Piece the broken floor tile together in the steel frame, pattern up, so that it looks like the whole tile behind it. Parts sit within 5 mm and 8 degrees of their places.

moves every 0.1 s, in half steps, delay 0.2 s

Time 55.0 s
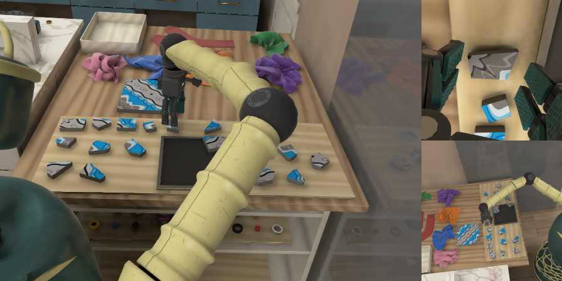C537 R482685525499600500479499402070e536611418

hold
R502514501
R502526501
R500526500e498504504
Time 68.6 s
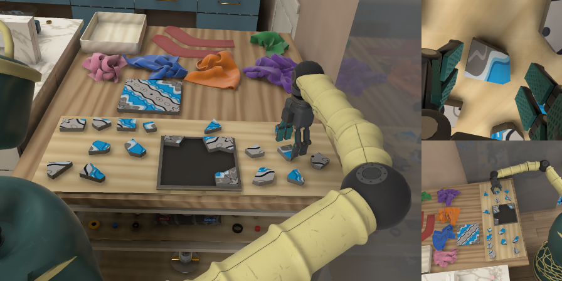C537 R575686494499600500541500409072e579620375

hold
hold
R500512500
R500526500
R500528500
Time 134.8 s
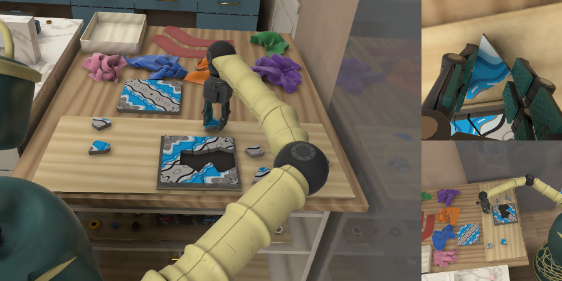C537 R517687524500600499591500459040e557638412

R505494471500552500500
R507498466500564500500
R510498460500572500500
R507498457500576500500e530494465
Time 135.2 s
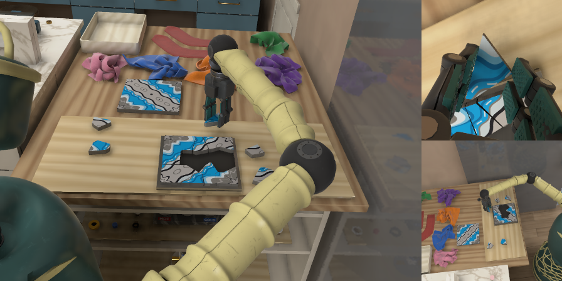C537 R518682520500600499576500435040e559634408

R507500457500578500500
R509500458499578502500
R509498458499576502500
R509498458500576500500
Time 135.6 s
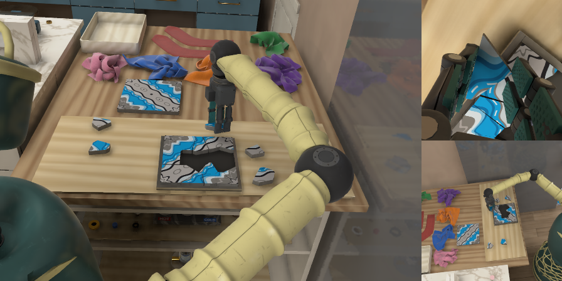C537 R520682511500600500529500404040e566632400

R508500460500578500500
R508498460497578501500
R508498460499576502500e521490465
R507500457500576500500
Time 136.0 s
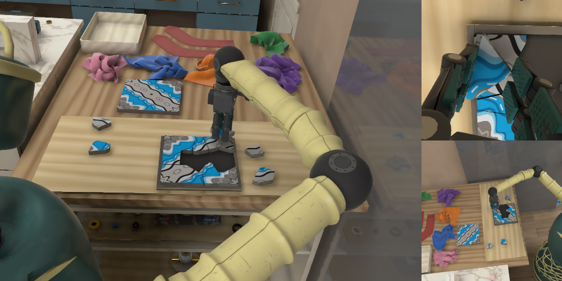C537 R522682501500600501470500405040e571628392

R509500458500578500500
R509498458500578500500
R508498460499576502500
R506498463499566502500
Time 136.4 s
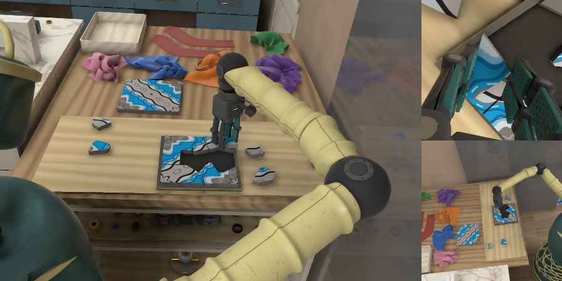C537 R524682492499600501421500438040e575624384

R506500469500556500500
R503508479500540500500
R501514487500524500500e507506490
R503512495
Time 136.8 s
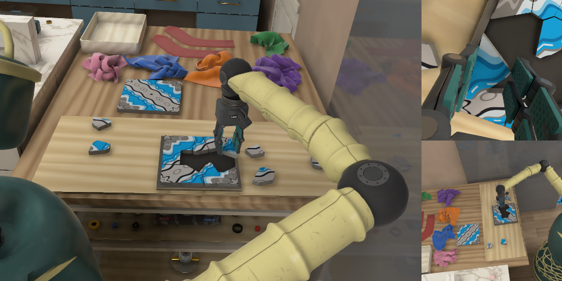C537 R525682484499600501401499485040e578619376

R501504498500502500500
hold
hold
R498504499
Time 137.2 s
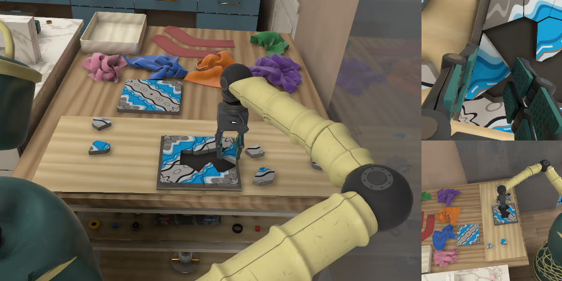C537 R526684482499600501400499496040e579620374

R498508499
R498512499
R500516500
R503518504500502500500
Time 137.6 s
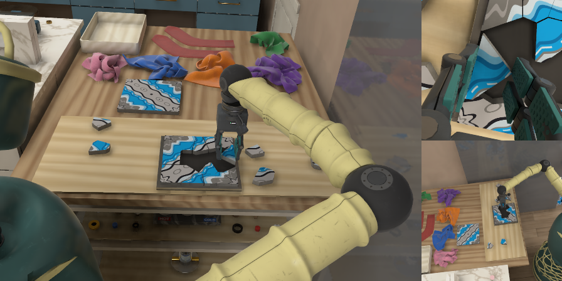C537 R525685482499600501400499496040e579621374

R505518504
R504512502
R502506501500500500515
R500500500500500500507
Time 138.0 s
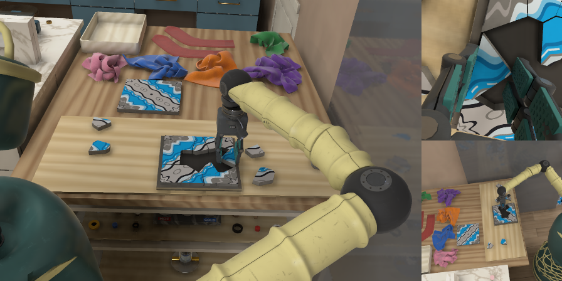C537 R526689482499600501400499497040e580622375

hold
hold
R500498500
R500484500
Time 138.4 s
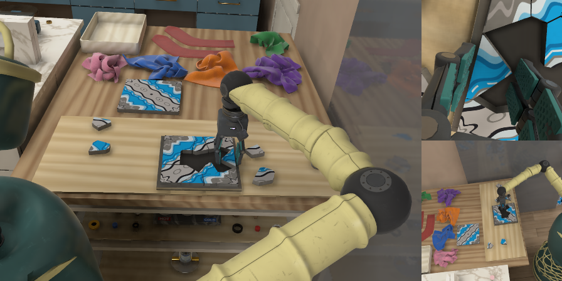C537 R526690482499600501400499497047e580623375

R497470501500498500500
R482464505500494500500
R465466512500488500516
R441474521500480500500
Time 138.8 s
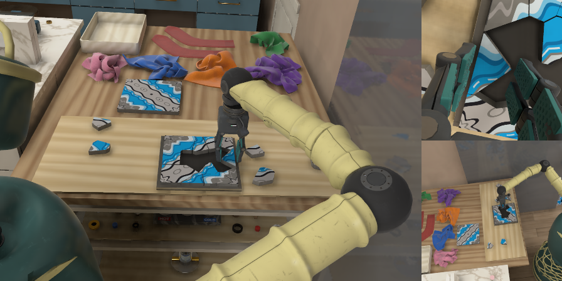C537 R526686483499600501400499496047e579621375

R420484529500470500500e467496555
R401494537498464499500e457504573
R387500542500460500500
R383500542500458500500
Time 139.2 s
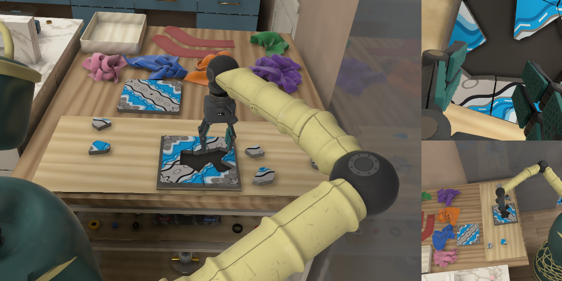C537 R514681487499600501402499481063e574618382

R383500542501456498500
R383500542502456501500
R383502542502458501500
R384502540502458501500e425512575
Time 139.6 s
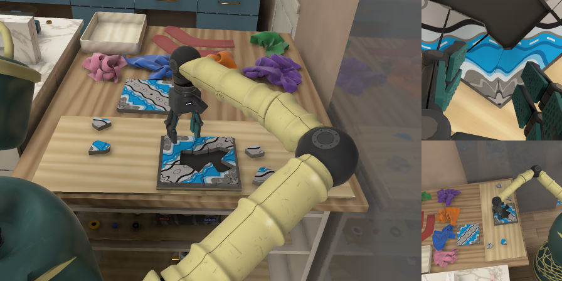C537 R489680496500600500413500450063e561618401

R383500542500458500500e422516572
R385500543500458500500
R383500542502458501500
R383500542502458501500
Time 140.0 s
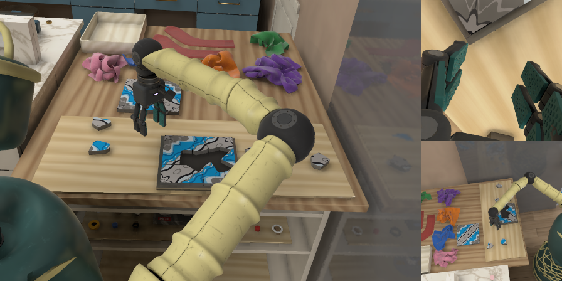C537 R463681506499600500434499425063e544620417

R386502541502458501500
R399508537502462501500
R416512529502470501500
R441518521502480501500
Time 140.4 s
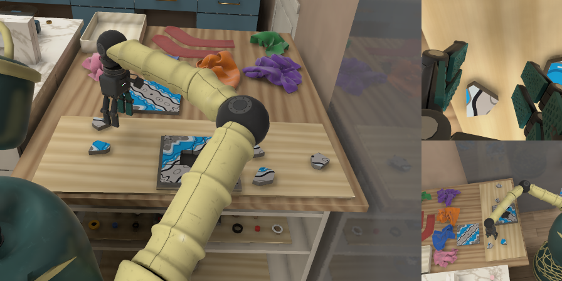C537 R437681516499600500462499408063e522623431

R465522512502486501500
R486514507
hold
hold
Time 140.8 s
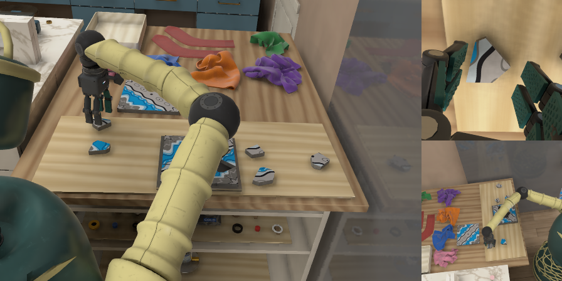C537 R423685521499600500479500402063e510627438

hold
hold
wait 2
R503500499
hold
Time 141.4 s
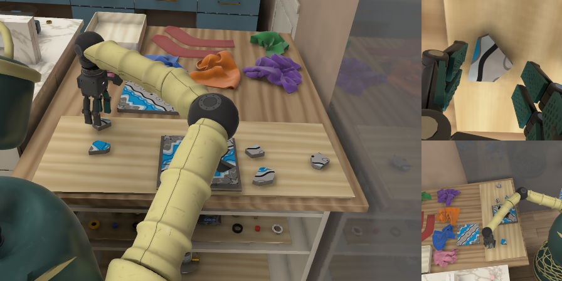C537 R423685521499600500479500402063e510627438

hold
hold
R500514500
R500528500
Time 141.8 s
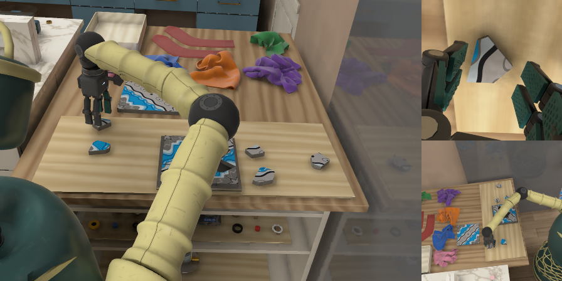C537 R423685521499600500479500402063e510627438

R498526499
R498514499
R500506500
R500502500500500500478
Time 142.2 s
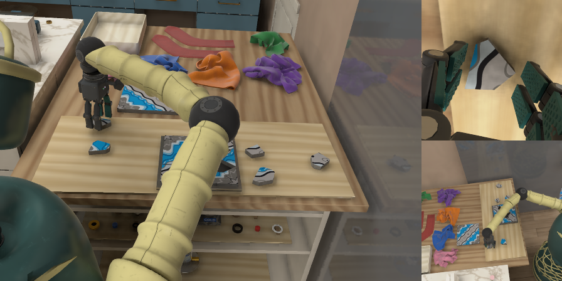C537 R423689521499600500479500402063e510629438

hold
hold
hold
R500498500
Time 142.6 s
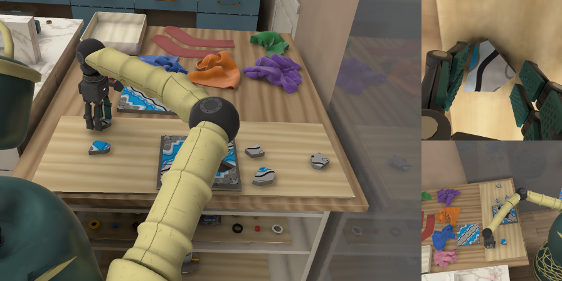C537 R423690521499600500479500402050e510629438

R500480500
R503462499500502500500
R516458494500510500500
R535464488500520500500
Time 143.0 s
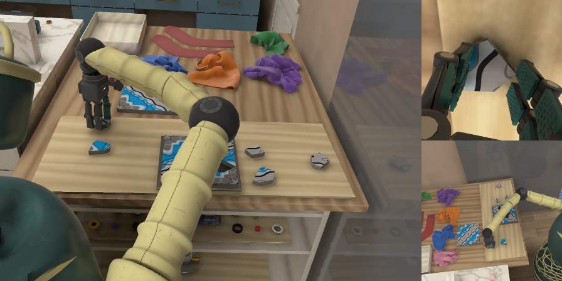C537 R423689521499600500479500402050e510629438

R562478481500534500500
R583490473500548500500
R605498465497560501500
R618500460497568501500
